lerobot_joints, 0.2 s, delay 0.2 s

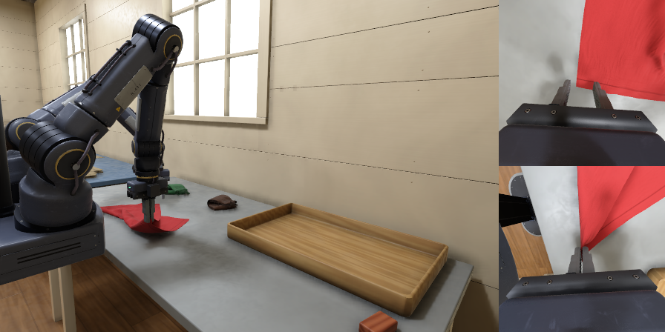R joints -11 39 10 131 -58 30 -15, 311 -98 888, 0 0 -100, 100 1 0, 3. L joints 10 53 3 87 -34 43 -97, 527 254 842, -1 0 -100, -91 41 1, 43. Torso joints 570. Base. Camera -101 -921 1208, 71 68 -17, 70 -72 3
{"right_j1.pos": -11.4, "right_j2.pos": 39.4, "right_j3.pos": 10.4, "right_j4.pos": 131.2, "right_j5.pos": -58.1, "right_j6.pos": 30.3, "right_j7.pos": -14.6, "right_grip.pos": 2, "left_j1.pos": 10.3, "left_j2.pos": 52.8, "left_j3.pos": 3.1, "left_j4.pos": 86.8, "left_j5.pos": -33.9, "left_j6.pos": 42.8, "left_j7.pos": -97.1, "left_grip.pos": 39, "t1.pos": 569.8, "forward.pos": 0.0, "left.pos": 0.0, "turn_left.pos": 0.0}

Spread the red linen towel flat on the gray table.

{"right_j1.pos": -11.4, "right_j2.pos": 39.4, "right_j3.pos": 10.4, "right_j4.pos": 131.1, "right_j5.pos": -58.0, "right_j6.pos": 30.3, "right_j7.pos": -14.6, "right_grip.pos": 0, "left_j1.pos": 11.2, "left_j2.pos": 56.1, "left_j3.pos": 2.5, "left_j4.pos": 85.2, "left_j5.pos": -34.5, "left_j6.pos": 40.9, "left_j7.pos": -97.3, "left_grip.pos": 39, "t1.pos": 569.8, "forward.pos": 0.0, "left.pos": 0.0, "turn_left.pos": 0.0}
